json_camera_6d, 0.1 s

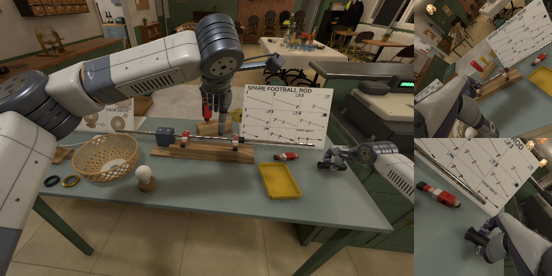R 529 118 751, 2 74 67, 12 -67 73, 22, tips 15 29 124, 23 66 125, 7 66 125, -10 43 56, -22 42 51. L 37 -54 480, 0 79 62, -3 62 -79, 96, tips 15 12 123, 21 -106 124, 4 -106 125, -13 -107 122, -28 -104 102. Base. Head 2 38. Camera 596, 0 -79 -62
{"right": {"position": [0.529, 0.118, 0.751], "rotation": [-0.993, -0.064, 0.097, 0.115, -0.672, 0.731], "gripper": 0.022, "thumb": [0.015, 0.029, 0.124], "index": [0.023, 0.066, 0.125], "middle": [0.007, 0.066, 0.125], "ring": [-0.010, 0.043, 0.056], "little": [-0.022, 0.042, 0.051]}, "left": {"position": [0.037, -0.054, 0.480], "rotation": [0.999, 0.021, -0.028, -0.035, 0.616, -0.787], "gripper": 0.096, "thumb": [0.015, 0.012, 0.123], "index": [0.021, -0.106, 0.124], "middle": [0.004, -0.106, 0.125], "ring": [-0.013, -0.107, 0.122], "little": [-0.028, -0.104, 0.102]}, "base": [0.000, 0.000, 0.000], "head": [0.035, 0.665]}

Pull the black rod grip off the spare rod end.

{"right": {"position": [0.529, 0.131, 0.760], "rotation": [-0.993, -0.061, 0.098, 0.114, -0.668, 0.735], "gripper": 0.007, "thumb": [0.020, 0.066, 0.106], "index": [0.021, 0.045, 0.118], "middle": [0.005, 0.047, 0.116], "ring": [-0.010, 0.043, 0.056], "little": [-0.021, 0.042, 0.051]}, "left": {"position": [0.037, -0.053, 0.479], "rotation": [0.999, 0.021, -0.028, -0.035, 0.616, -0.787], "gripper": 0.096, "thumb": [0.015, 0.012, 0.123], "index": [0.021, -0.106, 0.124], "middle": [0.004, -0.106, 0.125], "ring": [-0.013, -0.107, 0.122], "little": [-0.028, -0.104, 0.102]}, "base": [0.000, 0.000, 0.000], "head": [0.034, 0.664]}
